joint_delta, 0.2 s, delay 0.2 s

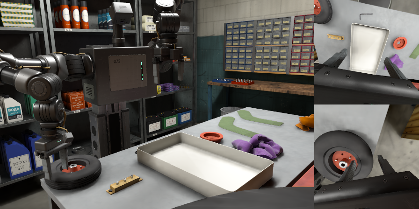R joints 111 70 -125 124 -73 -3 -69, 380 -452 68, 1 0 -100, 50 -86 1, 65. L joints 150 -9 -132 96 -29 53 -157, 457 -16 339, 0 0 -100, 0 100 0, 110. Torso joints 697. Base. Camera 1189 -645 460, -77 60 -23, 62 79 -3

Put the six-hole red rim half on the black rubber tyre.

R538462528446462566487500 L500500500500500500500500 B500500500
